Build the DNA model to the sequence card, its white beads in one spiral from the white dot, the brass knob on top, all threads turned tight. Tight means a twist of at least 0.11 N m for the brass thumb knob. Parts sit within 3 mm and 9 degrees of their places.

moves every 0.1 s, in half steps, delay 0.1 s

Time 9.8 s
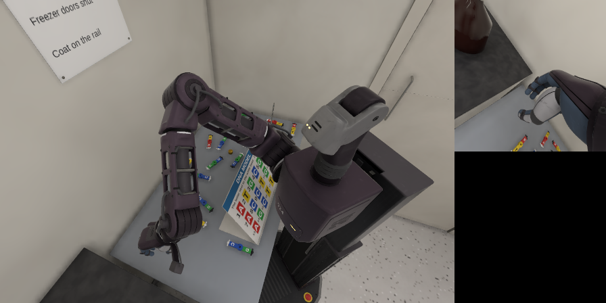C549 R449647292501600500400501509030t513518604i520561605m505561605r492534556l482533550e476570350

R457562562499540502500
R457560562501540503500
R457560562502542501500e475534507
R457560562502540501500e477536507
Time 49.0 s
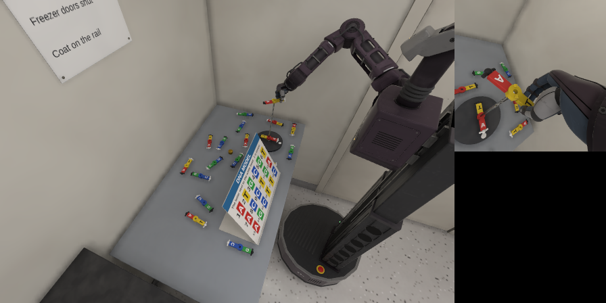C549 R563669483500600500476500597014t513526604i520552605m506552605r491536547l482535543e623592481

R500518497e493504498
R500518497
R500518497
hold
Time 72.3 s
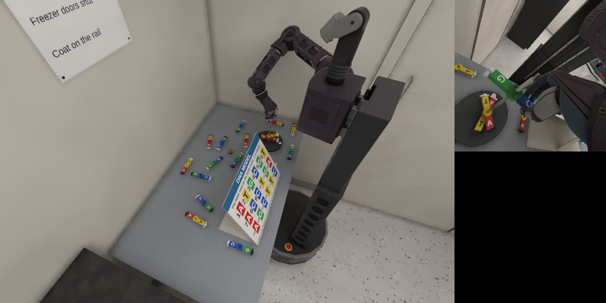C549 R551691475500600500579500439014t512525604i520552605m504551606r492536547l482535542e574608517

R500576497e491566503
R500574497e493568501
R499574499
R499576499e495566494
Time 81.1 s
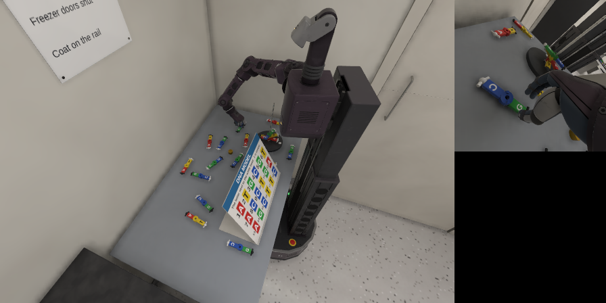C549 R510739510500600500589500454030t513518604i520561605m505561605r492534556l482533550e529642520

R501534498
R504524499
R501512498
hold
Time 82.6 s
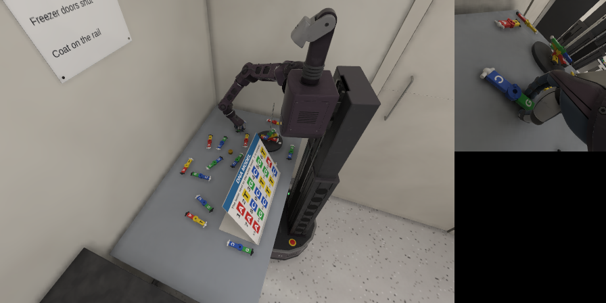C549 R510745510500600500589500454030t513518604i520561605m505561605r492534556l482533550e527649516

hold
Rt500504500i500495500m500495500
Rt500503500i500495500m500495500
Rt500503500i500495500m500495500
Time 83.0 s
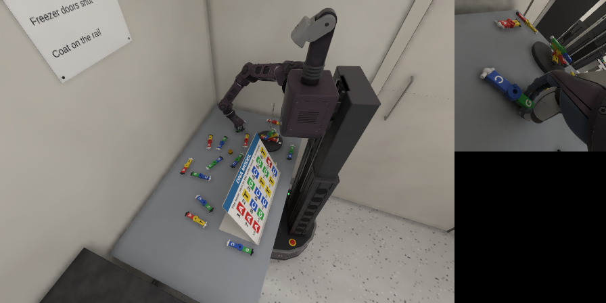C549 R510745510500600500589500454022t513522604i520556605m505556605r492534556l482533550e527649516

Rt500503500i500495500m500495500
Rt500504500i500495500m500495500
Rt500503499i500498499m500498499
Rt501511497i499496498m499496497r500500498l500500498
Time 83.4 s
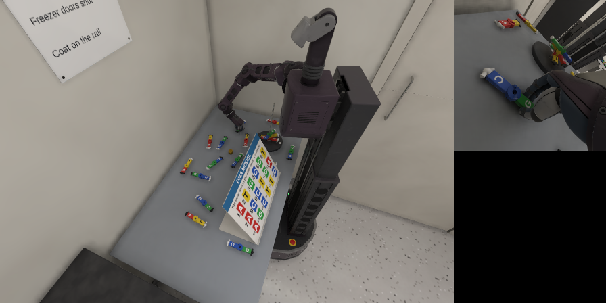C549 R510745510500600500589500454016t513523605i520552606m506551606r492534556l482533550e527649516

Rt502518494i498493497m499493496
Rt502519493i498492497m499492496r500500497
R501496498i499491497l500500498
R501482498t501518494m500491497r500500498
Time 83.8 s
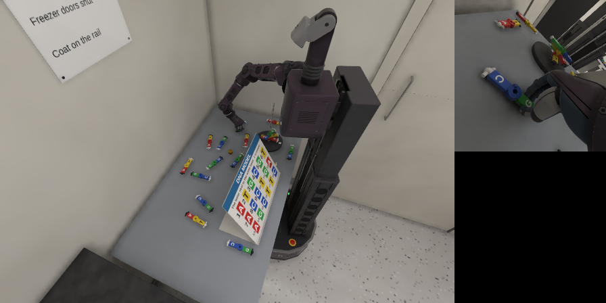C549 R510745510500600500589500454014t513525604i519552605m505551605r492534553l482533548e527649516

R500460498t501517495i499490497r500500498l501500498
R502434491r500500498l501500498
R507410478500496500500
R511396460500492500500r500500498l500500498
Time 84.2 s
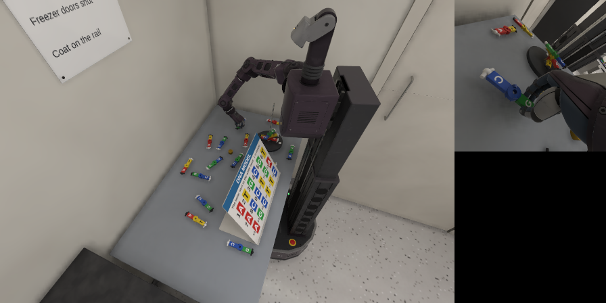C549 R510736509500600500589500454014t513524604i520551605m505551605r492533551l483533546e529643520

R516394445500490500500e523432527
R520402436500488498500
R520404429500486498500t502518494r499501498l500501499
R520406427500486498500
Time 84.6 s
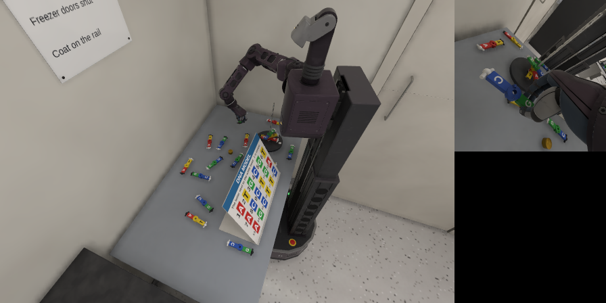C549 R513716498499600500592501461014t513524604i520551605m505551605r492533549l482533544e534630526

R520406427500486498500
R521408425500486498500
R521410425500486498500r500501499l500501499
R521408423500486498500e469438481
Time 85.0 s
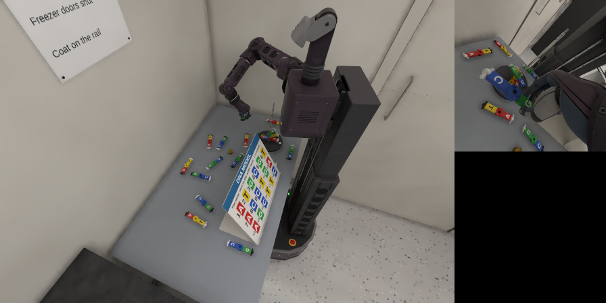C549 R517697484499600500595501470014t513524604i520551605m505551605r491534548l482534544e536622527

R519408426500486498500e461418472
R519406426500486498500e459422465
R521408425500486498500e465428463
R521408425500486498500e462426452
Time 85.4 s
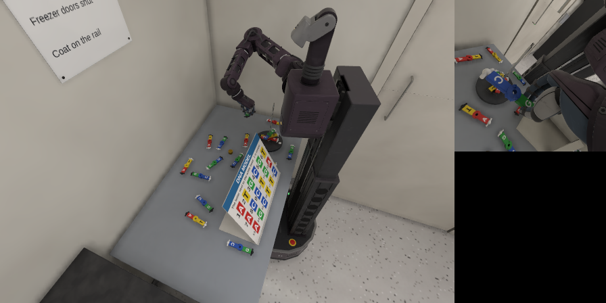C549 R522676468499600500598501481014t513524604i520551605m505551605r492535547l482535543e528605521

R521408423500486498500e465426449
R518416430500488498500e472438453
R515432443500490498500e478456460
R509454461500492498500e485470473
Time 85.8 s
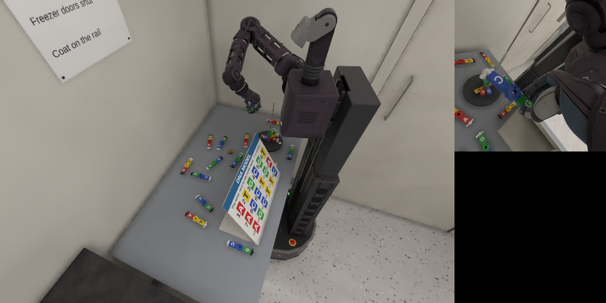C549 R525662456499600501599501488014t513524604i520551605m505551605r492535547l482535543e523595513

R506478480
hold
hold
hold
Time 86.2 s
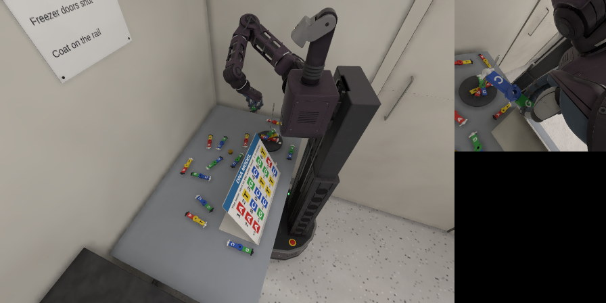C549 R526657453499600501600501491014t513524604i520551605m505551605r492535547l482535543e521591510

hold
hold
R499500496
R499500494
hold
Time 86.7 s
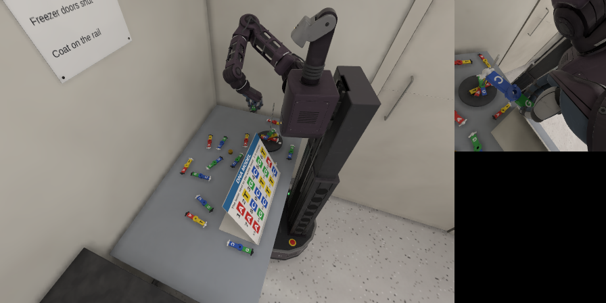C549 R526658453500600501600500491014t513524604i520551605m505551605r492535547l482535543e521591509

hold
R501500498
hold
B499499500
B493494500
B483485501
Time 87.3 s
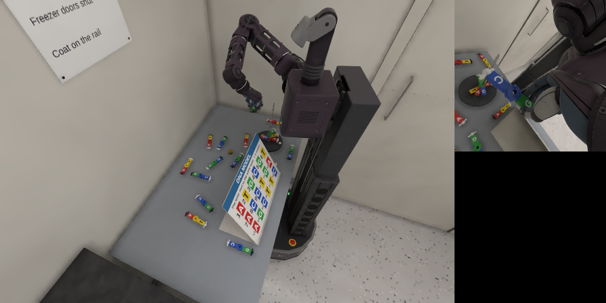C549 R526658452500600501600500491014t513524604i520551605m505551605r492535547l482535543e521591509

B472475501
B464468500
R510498506498500500500 B459464500
B460465501
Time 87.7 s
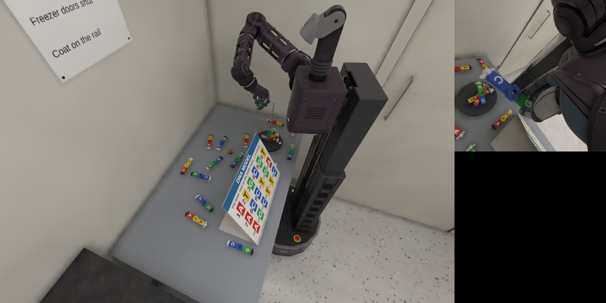C549 R537658460500600501600500491014t513524604i520551605m505551605r492535547l482535543e533591517

B464469501
B474477501
R494500491 B486487500
hold
